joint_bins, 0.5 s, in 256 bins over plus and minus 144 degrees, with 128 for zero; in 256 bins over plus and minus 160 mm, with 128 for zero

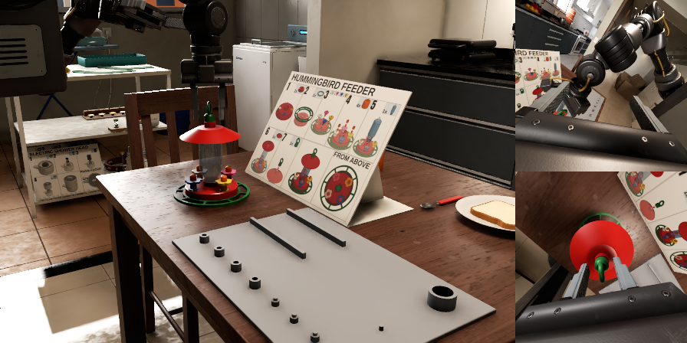R joints 113 -6 -128 97 -48 19 -44, 488 -7 198, 0 0 -100, 82 -57 0, 44. L joints 37 38 -13 129 -58 14 -82, 443 97 411, 11 -99 -7, -92 -13 36, 110. Torso joints 762. Base. Camera -110 -943 422, 59 75 -31, 78 -62 0

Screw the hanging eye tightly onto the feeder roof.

128 128 128 128 128 128 72 103 128 128 128 128 128 128 128 255 128 128 128 128
